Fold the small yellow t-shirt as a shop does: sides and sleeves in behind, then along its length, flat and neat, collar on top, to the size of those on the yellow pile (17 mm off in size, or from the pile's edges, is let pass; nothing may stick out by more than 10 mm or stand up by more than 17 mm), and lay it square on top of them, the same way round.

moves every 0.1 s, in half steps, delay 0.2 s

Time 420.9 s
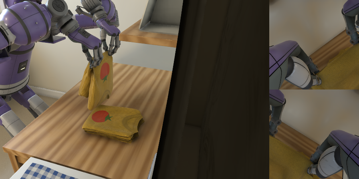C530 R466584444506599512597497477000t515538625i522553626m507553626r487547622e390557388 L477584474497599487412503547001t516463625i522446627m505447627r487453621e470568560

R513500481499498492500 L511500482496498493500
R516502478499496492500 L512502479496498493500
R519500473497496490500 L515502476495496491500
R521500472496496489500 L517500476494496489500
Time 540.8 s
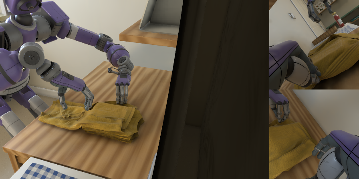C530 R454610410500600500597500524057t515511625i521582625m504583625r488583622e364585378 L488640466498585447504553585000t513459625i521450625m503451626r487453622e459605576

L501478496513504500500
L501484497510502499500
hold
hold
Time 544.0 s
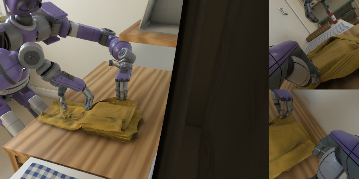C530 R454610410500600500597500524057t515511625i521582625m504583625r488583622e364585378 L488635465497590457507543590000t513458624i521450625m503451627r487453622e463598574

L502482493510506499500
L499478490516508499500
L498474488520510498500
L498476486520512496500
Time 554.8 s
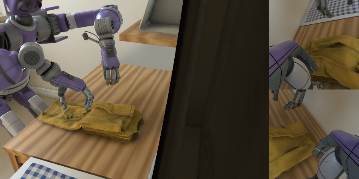C530 R454610410500600500597500524057t515511625i521582625m504583625r488583622e364585378 L476610462494599512455486588025t515473624i521433625m505433625r487433621e471559553

L493494530497474499500
L494494527497478499500
L495496523500480500500
L495496518499484498500
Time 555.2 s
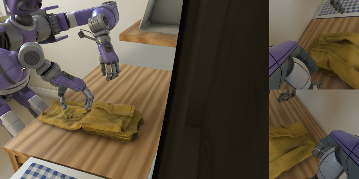C530 R454610410500600500597500524057t515511625i521582625m504583625r488583622e364585378 L474609468493599508438489578025t515473624i521433625m505433625r487433621e470557559

L495498512499490498500
L498500507500494500500
hold
hold
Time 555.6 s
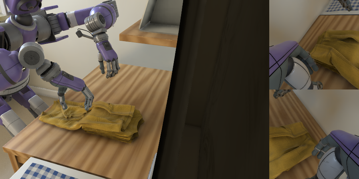C530 R454610410500600500597500524057t515511625i521582625m504583625r488583622e364585378 L473608471493600507431490572025t515473624i521433625m505433625r487433621e469557561

hold
B496499500
B485497500
L496498501 B471495500
B458492501
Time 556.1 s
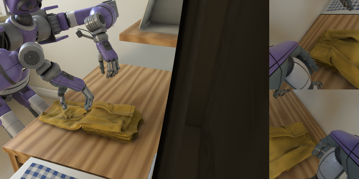C530 R453611410500600500597500524057t515511625i521582625m504583625r488583622e361585379 L473609471493599507431490572025t515473624i521433625m505433625r487433621e466557562

B449490501
B443489501
B441489500
B442489501
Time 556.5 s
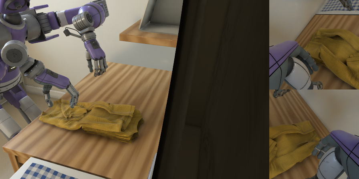C530 R434610414500600500597500524057t515511625i521582625m504583625r488583622e341585383 L453608476493599507431490572025t515473624i521433625m505433625r487433621e446557566

B448490501
B457492501
B468494500
B483497500
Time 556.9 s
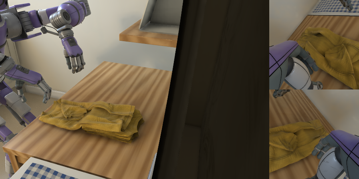C530 R409610420500600500597500525057t515511625i521582625m504583625r488583622e318585388 L429608482493600507431490572025t515473624i521433625m505433625r487433621e422557572

hold
hold
hold
hold
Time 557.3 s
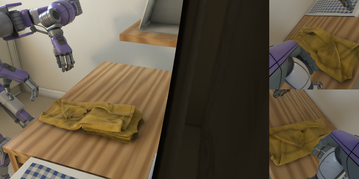C530 R403610421500600500597500525057t515511625i521582625m504583625r488583622e314585389 L422608483493600507431490572025t515473624i521433625m505433625r487433621e418557573

hold
hold
hold
R501502502500498500500t500502500i500498500m500498500r500498500 L500502500500502500500t500503500i500497500m499498500r500497500
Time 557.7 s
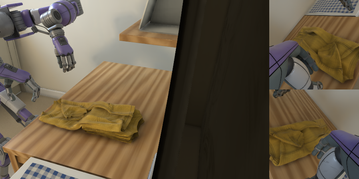C530 R404610421500600500597500525057t515511625i521582625m504583625r488583622e314585389 L423608483493599507431490572025t515473624i521433625m505433625r487433621e418557573

R501504502500496500500t500507500i500492500m500492500r500492500 L500504500500506500500t500506500i500494500m499495500r500494500
R501506504500492500500t500503500i500498500m500499500r500494500 L499508498497510499500i500495500
R502510506501486497500t501515498i500492499m500496499r500494500 L499510498497514499500m500497500
R503512510501482497500t500502500i500497500m500497500 L499514496497518497500
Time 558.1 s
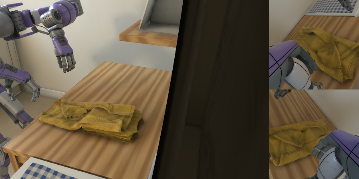C530 R404611421500600500596500527049t515515625i521578625m504579625r488579622e314585389 L423609483494600507433490574032t515477624i521429625m504430625r487429621e418557573

R503514510499480498500t499503500i500495500m500495500r500496500 L499516496497522497500
R506518511501478497500t499499501m500496501 L499520496495526497500
R506522511501476497500t500506499i500497500m500499500 L501522496495528497500
R506522513501474497500t501519496i500490498m500496499 L500524494495530497500
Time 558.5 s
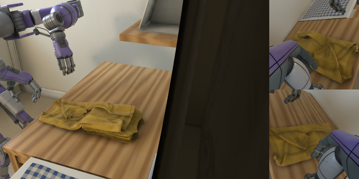C530 R404614424502600500592498540040t515520624i521574625m504575625r488574622e315587390 L423612482497600506445493583036t515479624i521428625m504428625r487427621e418561576

R507524515501470497500t500503500i500498500m500498500 L499528492495532497500
R507526517501468497500t500495501i500502500 L500528494493534498500
R507526517501470497500 L500528494493534498500e499520511
R507528517503470497500 L499530492494534500500e501518502
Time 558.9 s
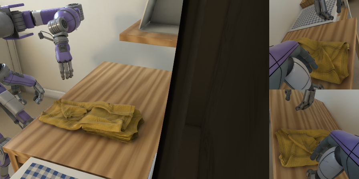C530 R406619426504600502581496558025t515530623i521568625m504572625r488573622e318590391 L423617481500600502465498594036t515479624i521428625m504428625r487427621e419567578

R509528514503468497500 L501532491494534500500e501522504
R509530514502470499500 L501532491492534501500e502528499
R509530516502470499500 L501532491494534500500e503528495
R509528516501472497500 L501530491494532500500e503526489
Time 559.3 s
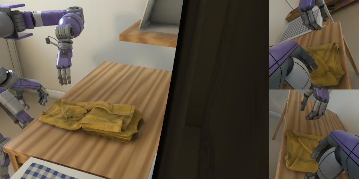C530 R408625430505600505565493575036t515522624i521572625m504572625r488573622e323595393 L423624479500600497491503600036t515479624i521428625m504428625r487427621e419571578

R509528514503474497500 L501530491494530500500
R507530515502476499500 L501532491494526500500
R506528513502480499500 L500530494496524499500
R506526511502482499500 L500528494496520501500
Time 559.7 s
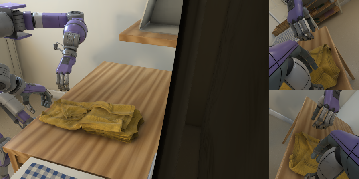C530 R410631433505600508548491587036t515522624i521572625m504572625r488573622e328598395 L423631477499600493514507599036t515479624i521428625m504428625r487427621e419577576

R504526507502486499500 L500528494496516501500
R504524505500490500500 L501526496498512501500
R501522504500494500500 L501522497
R501522502 L500522500500504500500
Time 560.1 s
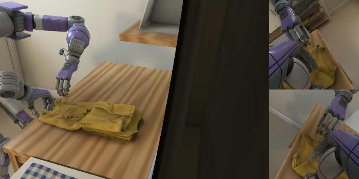C530 R411637436504599510537490592036t515522624i521572625m504572625r488573622e331601398 L423637475497599490528510596036t515479624i521428625m504428625r487427621e420583574

R500522500 L500522500
R500520500 L500522500
R500520500 L500520500
R500518500 L500518500
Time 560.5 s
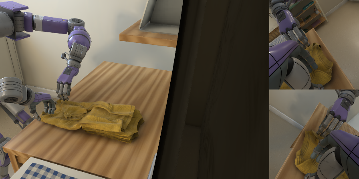C530 R411642436504599510535490593036t515522624i521572625m504572625r488573622e331603398 L423642475496599490530511595036t515479624i521428625m504428625r487427621e419586573

R500516500 L500516500
R500512500 L501512502e502498499
R500512500e499498498 L501512502
R500508500 L500508500
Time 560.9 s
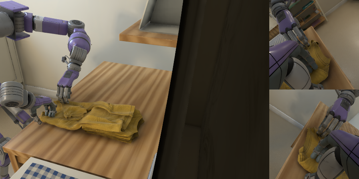C530 R411646436504599510536490593036t515522624i521572625m504572625r488573622e331605399 L423646475496599490530511595036t515479624i521428625m504428625r487427621e419587572

R502504499 L499506498
R500504500 L500504500
hold
Rt499499500
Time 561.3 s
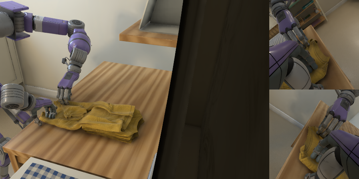C530 R411647436504599510536490593036t515522624i521572625m504572625r488573622e331604399 L423647475497599490530510595036t515479624i521428625m504428625r487427621e419587572

hold
Rt499503500i500499501m500497500r500497500 Lt500497500i500502500m500503500r500502500
R501504502t500505500i500497501m500495500r500495500 L499502498t500495500i500504500m500505500r500504500
R501502504502500499500i500496500m500495500r500495500 L499502496498500501500i500504500m500505500r500504500
R502504508504500499500t500505500i500494500m500495500r500495500 L498502494496500501500t500496500i500504500m500505500r500504500
R502502508504500499500t500504500i500493500m500494500r500495500 L498502494496500501500t500496500i500504500m500505500r500504500
R502504506506500498500t500504500m500495500r500495500 L498502494496500501500i500504500m500505500r500504500
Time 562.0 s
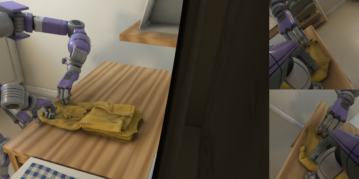C530 R411647437504599511536489593028t515525624i521569625m504567626r488568622e331604399 L423647474496599489530512595027t515475624i521432625m504433625r487431621e419588572

R504504505506500498500t500505500i500494500m500494500r500495500 L498502494494500502500t500496500i500504500m500505500r500504500
R502504506506500498500t500505500i500493500m500494500r500495500 L498502494492500502500t500496500i500504500m500505500r500504500
R502504506508498498500t500505500i500493500m500494500r500495500 L498504494492500502500t500496500i500504500m500505500r500504500
R501504504510500497500t500505500i500493500m500494500r500495500 L499504496490500503500t500496500i500504500m500506500r500504500
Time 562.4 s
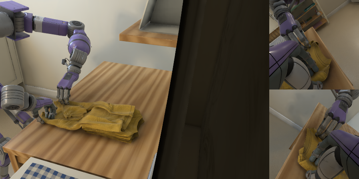C530 R412647438506599514536485592016t515530625i521561626m504560626r488561622e331605399 L423647473495599485530516594018t515471624i521437625m504439626r487436621e419589572

R501504504511500496500t500505500i500493500m500494500r500495500 L499504496490500503500t500496500i500504500m500506500r500504500
R501504504511500494500t500505499i500492499m500494499r500495500 L499504496489500504500t500496500i500504500m500506500r500504500
R502504506511500494500t500506499i500492498m500494499r500495500 L498504494489500504500t500496500i500505500m500506499r500504500
R501504502508500498500t500506500i500493498m500494500r500495500 Lt500496500i500505500m500506499r500504500
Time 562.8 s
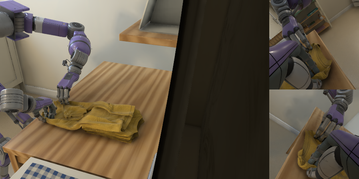C530 R412647439509597521535477591004t515535625i521554627m504553626r488555622e330607400 L422647472493597478530523593008t515467624i521442625m504446626r487441621e418592574

R501504502t500505500m500495500r500495500 L499504498496500501500t500496500i500505500m500506499r500505500
Rt501508498i499494498m500497499r500494500 Lt500495500i500506500m500505500r500505500
Rt502524490i498485493m501491495 Lt500494499i500506499r500505500
Rt505537482i497477489m501488493 Lt500498499i500507498r500505500
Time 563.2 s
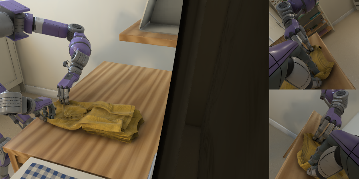C530 R412646440510596524534474590000t515535625i522550626m504550627r488549622e330608400 L422647471493596475529526592003t515465625i521446626m503450626r487446621e417594575

Rt505540479i496476487m501487492 Lt500488496i499508497m501506497r500505500
Lt502474490i498515494m501509495
Lt504462482i497521490m502513493
Lt505459479i498523488m502514492
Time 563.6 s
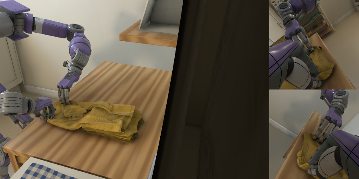C530 R412647440510596525534473590000t515538625i522550626m506550626r488547622e330608400 L422647471493596475529527592001t515465625i521448626m503451627r487452622e417594575

hold
hold
R499500498500494500500 L500502500i498524488
R497498497502488499500 L499498498499500503500
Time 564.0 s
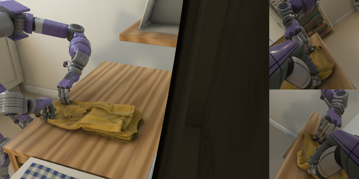C530 R412647440510596525534473590000t515538625i522550626m506550626r488547622e330608400 L422647471493596475529527592000t515464625i521448626m503450627r487453621e417594575

R499494496504490501500 L499494498497500503500
R500490494504496501500 L499490498496500501500
R500488494504498499500 L499488498496498501500
R498486492506498498500 L497486497494498502500
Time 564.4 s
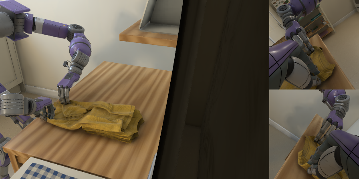C530 R412645439508596527529471591000t515538625i522550626m506550626r488547622e332608401 L422645471491596473529529591000t515463625i521448626m504450627r487453621e417594575

R499486492506498500500 L497486497495498504500
R501488491505498503500 L497488497496496506500
R501488491508496504500 L498488494496496508500
R499488490508496506500 L498488494497496509500
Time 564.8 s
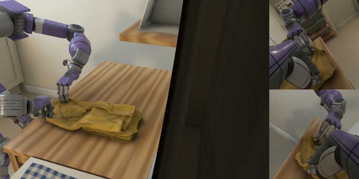C530 R412643437508595531527468591000t515538625i522550626m506550626r488546622e332607401 L421643470489595469526532591000t515463625i521448626m504450627r487453621e417594576

R498488488507498508500 L496488495497496511500
R501490489507498508500 L496490495497496511500
R500492494506498506500 L498492494498498507500
R501496496504498505500 L499496496499498504500
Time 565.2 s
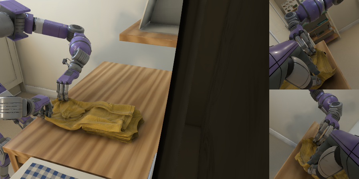C530 R412640435502593537527464589000t515538625i522550626m506550626r488546622e335606401 L421640469483593467521536591000t515463625i521448626m504450627r487453621e416595576

L499498498
hold
hold
hold
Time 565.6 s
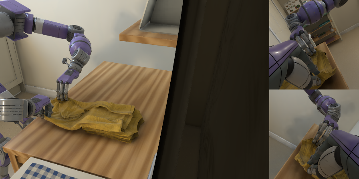C530 R412639435500592539527463589000t515538625i522550626m506550626r488546622e337606402 L420639468482592466519537591000t515463625i521448626m504450627r487453621e416595576

hold
R501496497501500502500 L502496499499500503500
R503492497503500503500 L504494501500500506500
R509488495505500509500 L508490499499498511500
R511486494508500512500 L510486499499498515500
R515482493509502514500 L514480498499498517500
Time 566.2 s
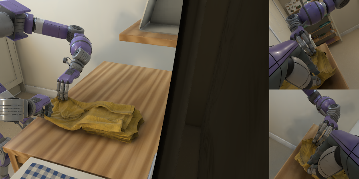C530 R412638434497591540528462588000t515538625i522550626m506550626r488546622e339605403 L421638468478591466517538591000t515463625i521448626m504450627r487453621e416596575

R516478491509502516500 L516478497500496519500
R516476491510502518500 L516476497498494521500e504494492
R516476491511502520500 L516476499498494521500e504494494
R518476490511504520500 L516476499500494521500
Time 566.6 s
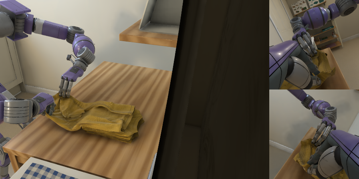C530 R415633432487587547534459585000t515538625i522550626m506550626r488546622e347602406 L424633467466587464509541591000t515463625i521448626m504450627r487453621e417596574

R518476490510504518500 L516476499500492521500
R514480491509504514500 L514480498499492517500
R510484493506504513500 L512484498499494515500
R508488493506504511500 L508488499499496511500
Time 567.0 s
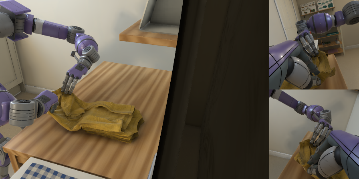C530 R419628431477581554542458580000t515538625i522550626m506550626r488546622e355598410 L427628467455581462498542591000t515463625i521448626m504450627r487453621e417596572

R506492498 L504494499500496506500
R502496499501500502500
L502498499
hold
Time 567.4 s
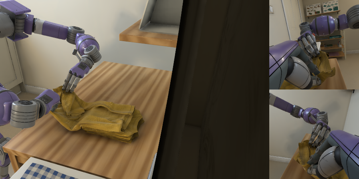C530 R420626430474578557545458579000t515538625i522550626m506550626r488546622e358596412 L428626467452578460493542591000t515463625i521448626m503450627r487453621e417596572

L500500500
hold
L498500501 B501500500
R498500501 L496500501 B502500500
R496500501 L494502502 B503500500
R492500502 L492502502 B504500500
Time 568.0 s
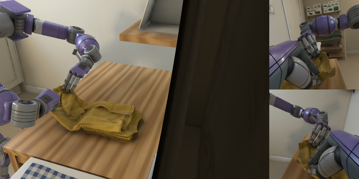C530 R420626430474578556545458579000t515538625i522550626m506550626r488546622e359596412 L428626467452578460493542591000t515463625i521448626m503450627r487453621e418596572

R490500503 L490500503 B505501500
R487502504 L489500506 B506501500
R485502507 L487500506 B508500500
R485500505e474504483 L483500505 B509500500
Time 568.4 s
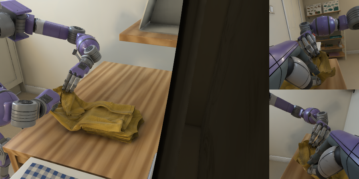C530 R420626430474578556545458579000t515538625i522550626m506550626r488546622e357598409 L428626467452578460493542591000t515463625i521447626m503450627r487453621e419596573

R482500504 L483500505 B510501500
R479500507 L480500509 B510501500
R478500509 L478500509 B511501500
R477500507 L477500507 B512500500
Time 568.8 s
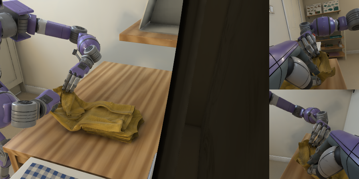C530 R420626430474578556545458579000t515538625i522550626m506550626r488546622e355600404 L428626467452578460493542591000t515463625i521448626m503450627r487453621e422596575

R475500508 L475500508 B513500500
R475500508 L476502510 B514501500
R474498510 L472500511e497492516 B515501500
R472500511 L472500511 B515501501
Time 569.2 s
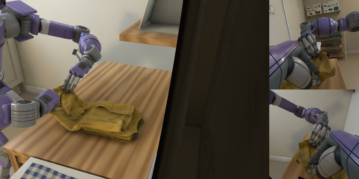C530 R419626430474578556545458579000t515538625i522550626m506550626r488546622e353602398 L428626467452578460493542591000t515463625i521447626m503450627r487453621e426596577

R470500510 L471498509 B516501501
R470500510 L470500510 B516501500
R470500512 L468500512 B517501500
R468500512 L468500512 B517501500
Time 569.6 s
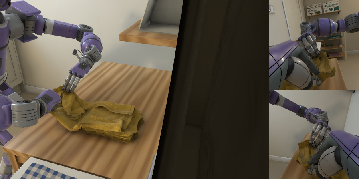C530 R420626430474578556545458579000t515538625i522550626m506550626r488546622e353604393 L428626467452578460493542590000t515463625i521448626m503450627r487453621e432594578

R468500510 L470500512 B517501500
R468500510 L466500511 B517501500
R468500512 L468500512 B517501500
R470500512e467494490 L470500512e496490514 B516501500
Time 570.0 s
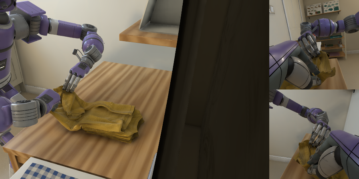C530 R420626430474578556545458579000t515538625i522550626m506550626r488546622e352605388 L428626467452578460493542591000t515463625i521448626m503450627r487453621e437594580

R468500510 L468500512e496488514 B517501500
R470500510 L470500510 B516501500
R471500509 L470500510 B516501500
R470500512 L470498512 B516501500
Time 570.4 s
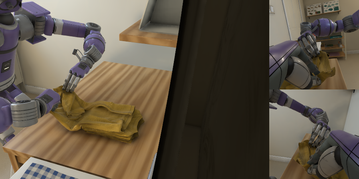C530 R420626430474578556545458579000t515538625i522550626m506550626r488546622e352604384 L428626467452578460493542591000t515463625i521448626m503450627r487453621e443592581

R472500511 L472500511 B515501500
R471500509 L473500509 B514501500
R473500509 L476500510 B514501500
R475500508 L474500510 B513500501
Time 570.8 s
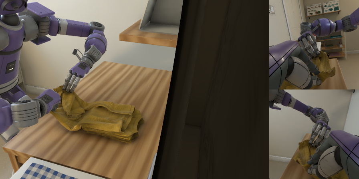C530 R420626430474578556545458579000t515538625i522550626m506550626r488546622e352603380 L428626467452578460493542591000t515463625i521448626m503450627r487453621e448591581

R479500507 L477500507 B512500501
R479500507 L479500507 B511501500
R480498509 L480500509 B511501500
R482500508 L483500507 B510501500
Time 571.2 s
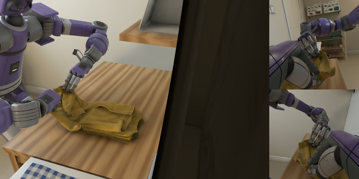C530 R420626430474578556545458579000t515538625i522550626m506550626r488546622e352601378 L428626467452578460493542590000t515463625i521447626m503450627r487453621e452590581

R483500505 L485500505e501490502 B509500500
R487500504 L485500505 B507500500
R489500504 L487498504 B506500500
R490500503 L490500503 B505501500
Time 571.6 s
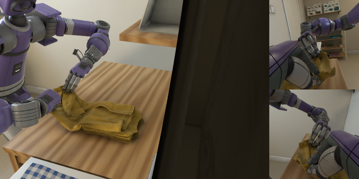C530 R420626430474578556545458579000t515538625i522550626m506550626r488546622e352600376 L429626467452578460493542590000t515463625i521448626m503450627r487453621e455588581

R492500502 L492500502 B504501500
R494500502 L494500502 B503500500
hold
hold
